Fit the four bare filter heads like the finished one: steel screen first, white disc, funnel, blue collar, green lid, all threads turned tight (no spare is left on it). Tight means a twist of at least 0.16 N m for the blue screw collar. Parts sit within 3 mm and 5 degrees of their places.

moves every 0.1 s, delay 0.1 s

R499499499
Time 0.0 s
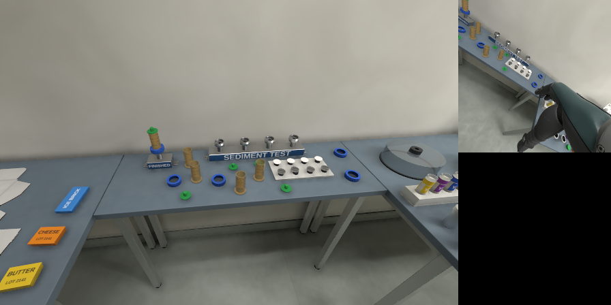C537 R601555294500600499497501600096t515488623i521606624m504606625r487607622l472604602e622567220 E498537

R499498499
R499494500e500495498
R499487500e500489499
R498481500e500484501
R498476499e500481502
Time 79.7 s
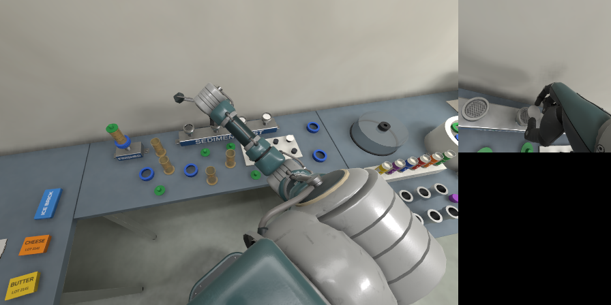C558 R486648383500600500516500599016t517525607i518567608m506544564r490542557l478541552e539623303 E462558

R501504498
R501510498
R501514498
R501514499
R500513499
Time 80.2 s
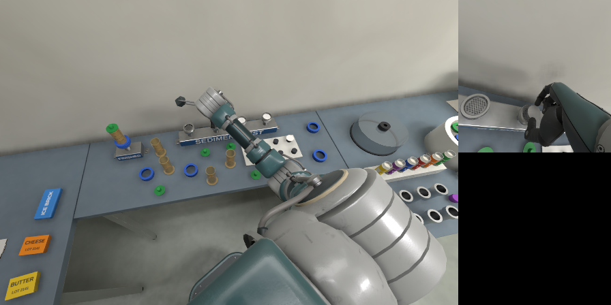C558 R486654383500600500517500599016t517525607i518567608m506544564r490542557l478541552e540624301 E462558

R500510499
R500506499
R500503499
hold
R500500498
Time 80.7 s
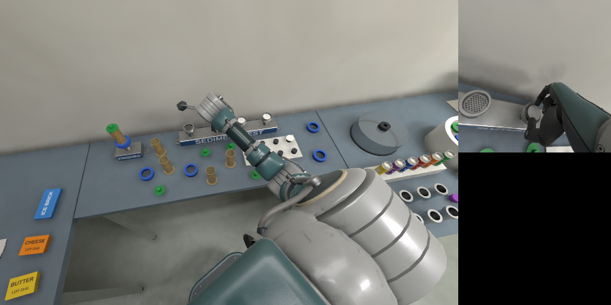C558 R486657383500600500517500599016t517525607i518567608m506544564r490542557l478541552e540624300 E462558

hold
hold
Rt499502499i501495498r500501500
R500499499500501500500t500501500i500498500r500501500
Rt500499500i500501500r500499500
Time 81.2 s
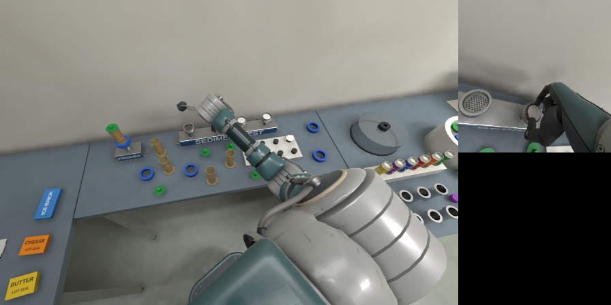C558 R486657383500600500517500599016t517525607i518567608m506544564r490542557l478541552e540625300 E462558

Rt500498500i500502500r500499500
Rt500497500i500503500
Rt499494500i499507500m500499504r500500502l500499502
R500494499t498491502i498511500m500500506l500500503
R502488499t499494501m500499507r500499506l500499504
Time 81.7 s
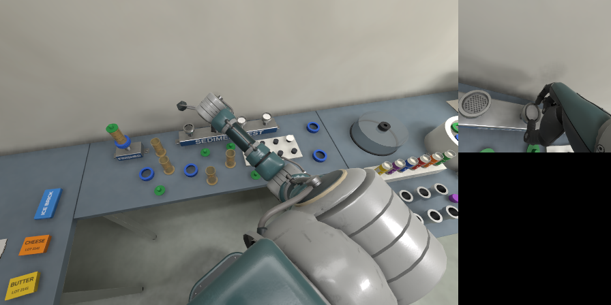C558 R486656383500600500517500598026t516518608i517574609m506544568r490541559l478541554e539624300 E462558

R511483498500496500500t499497500i499505500m500500505e516495504
R523482497500492500500m500500504r500500502
R535485496500487500500t500500499r500500502l500500502
R541489495500483500500r500500502
R544493495501482500500
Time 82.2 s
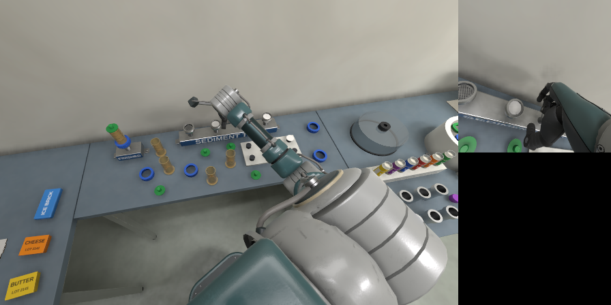C558 R499649382500600500500500600031t516515607i516579609m506544574r490540564l478540558e556621299 E462558

R544495495501482500500r500500502l501500501
R543497495500481500500
R543499495500481500500
R543501495500482500500l500499501
R544502495500482500500
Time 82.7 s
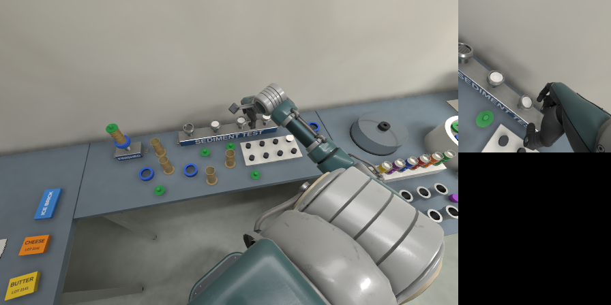C558 R522648380500600500467500594031t516515607i516579609m506544574r490540566l479540559e580609292 E462558

R544503496500482500500
R544505496500482500500
R545509495500481500500
R546512495501481500500
R546517495501482500500
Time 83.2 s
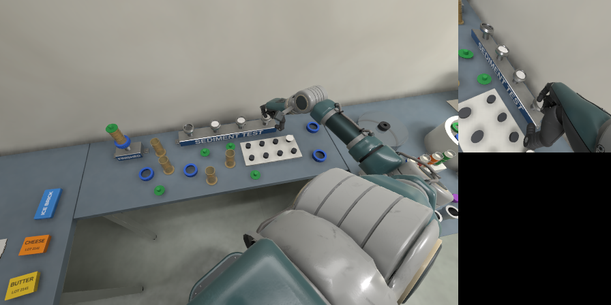C558 R545652378500600500437500578031t516515607i516579609m506544574r490540566l478539559e594597285 E462558

R544522495500483500500
R538528495500487500500
R529532496500491500500
R517529497
R507522498500498499500
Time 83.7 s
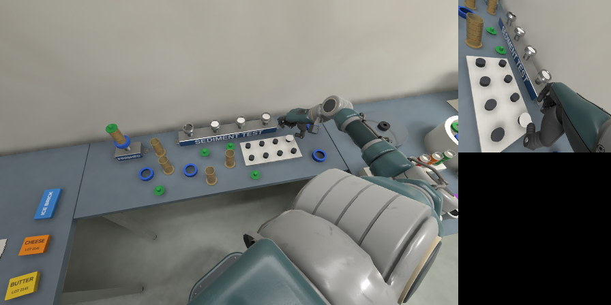C558 R563666376499600500423499564031t516515607i516579609m506544574r490540566l478539559e593600284 E462558

R501512498
hold
hold
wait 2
R500504498t501505499i501495499
R500509496
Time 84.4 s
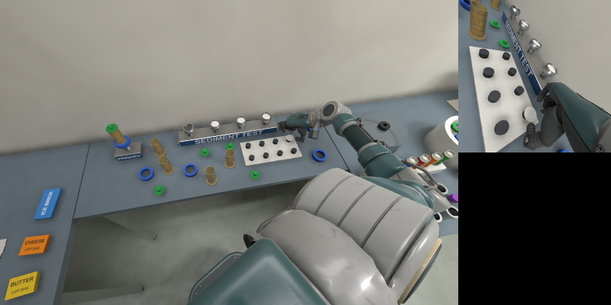C558 R564670376500600500423500563031t516515607i516579609m506544574r490540566l478539559e592601284 E462558

R499509496
R499504498t500504500i500495500
Ri500495500
Ri500495500
Rt500502500i500495500
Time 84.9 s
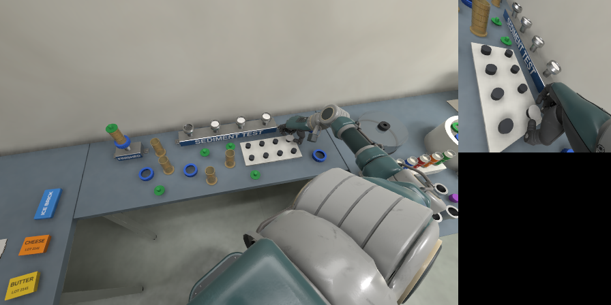C558 R564673375500600500423500563020t516522607i517570608m506544574r490540566l478539559e591602284 E462558

Ri501495500
Rt501503500i501495500
Rt500501500i500499500
Rt500502499i500498499m500500499r500500499
R500499499t500503498i500497498m500500497r500500497l501500497
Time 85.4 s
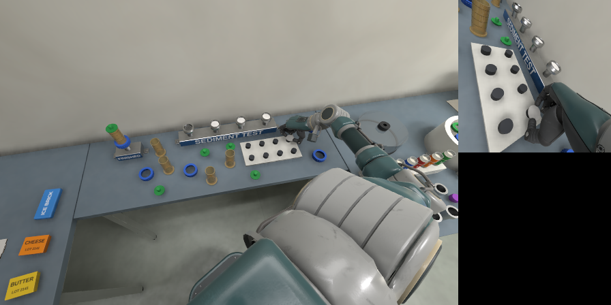C558 R564673375500600500423500563016t517524607i517566608m506544574r490540566l478539559e591602284 E462558

R500495499
R498488499t500503499i501495498m500500497r500500497
R491477499500501500500i501494498m500500497r500500497l501500498
R483469499500502500500m500500497r500500497l500500498
R470468500500504500500m500500497r500500497l500500498
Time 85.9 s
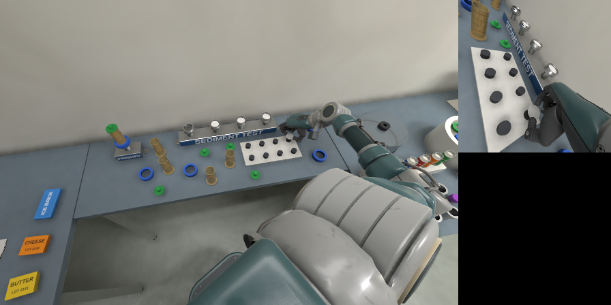C558 R561666375500600500423500564015t517525607i517567608m506544569r490540562l479539556e594599283 E462558

R458471500500506500500
R450476500500507500500m500500497r500501498l500501498
R448481500500508501500
R447485501500508501500
R447486501500508501500m500501499r500501499l500501499
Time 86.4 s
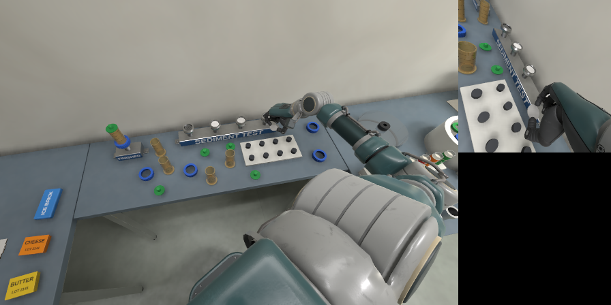C558 R539654376500600500431500573015t517525607i517566608m506544565r490541559l478540553e593598288 E462558

R446488500500508500500
R446490499500509500500
R445491500500509500500r499501499
R446492500500508501500
R446493500500508501500e459525517
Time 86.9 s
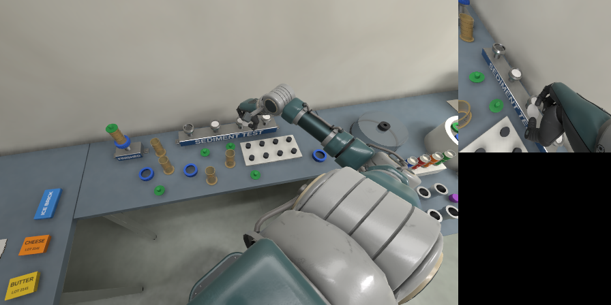C558 R511649377500600500443500582015t517525607i517566608m506545564r490542557l478541552e579606299 E462558

R446494500500508500500
R445495500500508500500
R446496500500508500500
R446498499500508500500
R447498499500507500500
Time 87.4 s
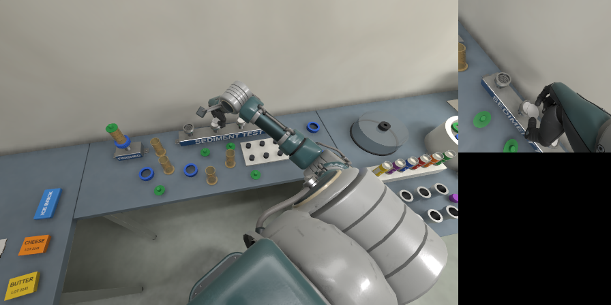C558 R483646378500600500456500590015t517525607i517566608m506545564r490542557l478541552e554616306 E462558

R449500499500506501500
R455502500500505501500
R466504499500504500500
R478504499
R489503499
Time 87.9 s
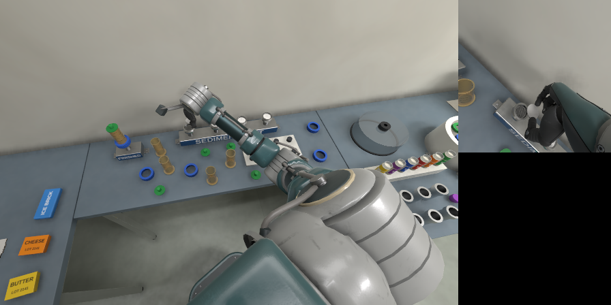C558 R460648378500600499465501594015t517525607i517566608m506545564r490542557l478541552e535619309 E462558

R497501499
hold
hold
hold
R502504499501500499500
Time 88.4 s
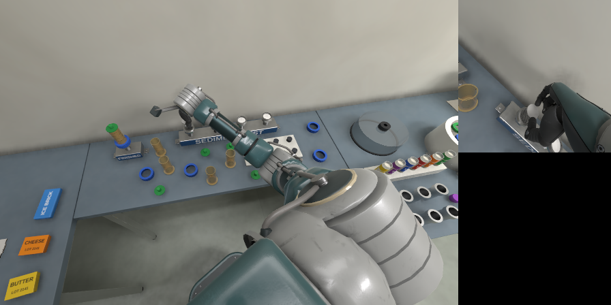C558 R459648379500600500465500594015t517525607i517566608m506545564r490542557l478541552e534619309 E462558

R503510499501500498500
R503514499501500498500
R502515500501500498500
R501513500
R500509499
